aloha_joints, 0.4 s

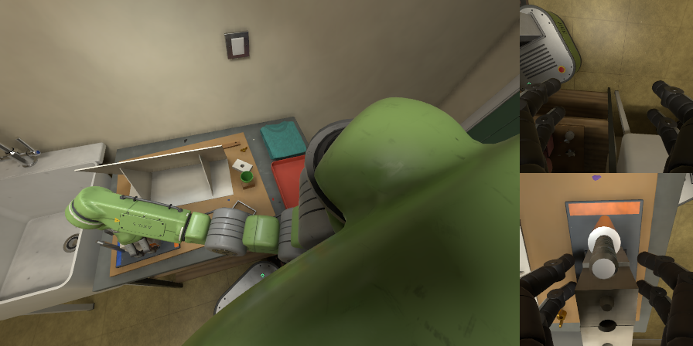R joints -39 7 56 44 129 136 13, 456 114 76, -1 1 -100, -91 42 1, 68, tips 18 -42 146, 18 42 147, -18 42 146, -18 -42 146. L joints 75 -61 80 86 131 133 -59, 144 435 49, 0 0 -100, 42 91 0, 101, tips 18 58 147, 18 -58 147, -18 -58 147, -18 59 147. Torso joints 699. Base. Camera 83 -46 732, 39 -37 -84, -68 -73 0
[1.311, -1.067, 1.397, 1.505, 2.286, 2.322, -1.024, 0.80, 0.018, 0.058, 0.147, 0.018, -0.058, 0.147, -0.018, -0.058, 0.147, -0.018, 0.059, 0.147, -0.686, 0.114, 0.983, 0.769, 2.259, 2.378, 0.226, 0.54, 0.018, -0.042, 0.146, 0.018, 0.042, 0.147, -0.018, 0.042, 0.146, -0.018, -0.042, 0.146, 0.699, 0.000, 0.000, 0.000]

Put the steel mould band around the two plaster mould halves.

[1.312, -1.068, 1.397, 1.505, 2.286, 2.322, -1.025, 0.80, 0.018, 0.058, 0.147, 0.018, -0.059, 0.147, -0.018, -0.058, 0.147, -0.018, 0.058, 0.147, -0.686, 0.114, 1.042, 0.744, 2.214, 2.441, 0.182, 0.55, 0.018, -0.042, 0.146, 0.018, 0.043, 0.147, -0.018, 0.043, 0.146, -0.018, -0.043, 0.146, 0.699, 0.000, 0.000, 0.000]
